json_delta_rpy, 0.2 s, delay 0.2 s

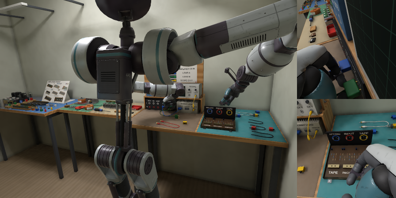R 412 -412 1047, -16 57 -81, 94 -17 -30, 10, tips 24 37 133, 26 80 135, 9 54 93. L 783 41 880, 30 1 -95, 3 -100 0, 2, tips 20 -44 132, 26 -77 135, 9 -56 79. Base. Camera -735 -451 1383, 88 41 -24, 41 -91 -6

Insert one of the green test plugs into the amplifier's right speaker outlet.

{"left": {"grip": 0.00}}
